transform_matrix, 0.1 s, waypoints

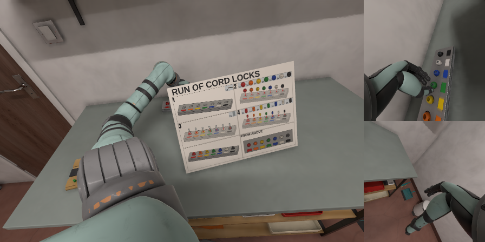R 429 -185 278, 0 0 -100, 100 0 0, 81, tips 13 -10 103, 18 89 104, 3 90 105. L 382 684 62, 0 0 -100, -92 -38 0, 12, tips 13 -27 104, 20 -52 105, 6 -51 105. Base. Head 62 39. Camera 107 78 517, 26 68 -68, 88 -46 -13
right matrix: 0.000 1.000 -0.004 0.429 1.000 0.000 -0.001 -0.185 -0.001 -0.004 -1.000 0.278; gripper: 0.081; thumb: 0.013 -0.010 0.103; index: 0.018 0.089 0.104; middle: 0.003 0.090 0.105
left matrix: 0.381 -0.925 0.002 0.382 -0.925 -0.381 -0.004 0.684 0.004 -0.001 -1.000 0.062; gripper: 0.012; thumb: 0.013 -0.027 0.104; index: 0.020 -0.052 0.105; middle: 0.006 -0.051 0.105
base: 0.000 0.000 0.000
head: 1.091 0.688

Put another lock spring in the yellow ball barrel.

right matrix: 0.000 1.000 -0.003 0.428 1.000 0.000 0.000 -0.185 0.000 -0.003 -1.000 0.278
left matrix: 0.379 -0.926 -0.001 0.365 -0.926 -0.379 0.001 0.676 -0.001 0.001 -1.000 0.069; thumb: 0.013 -0.027 0.105; index: 0.021 -0.051 0.105
head: 1.089 0.687
